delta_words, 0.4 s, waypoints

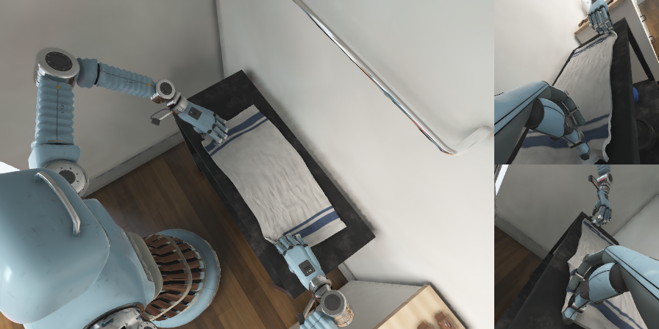R 139 987 43, 0 100 0, -50 0 87, 35, tips 16 63 127, 25 115 127, 7 115 127, -11 116 122, -27 118 106. L -137 971 472, 0 100 0, -92 0 40, 35, tips 16 -63 127, 25 -115 127, 7 -115 127, -11 -116 122, -28 -118 106. Camera 1015, 0 94 35, 100 0 0

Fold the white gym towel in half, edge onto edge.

R left 29 up 18 near 28 tipaway 0 open 1t500500499i500500500m500499500r500499500l500500500 L left 5 up 31 away 8 ccw 4 open 1t500500499i500500500m499499500r500500500l500500500
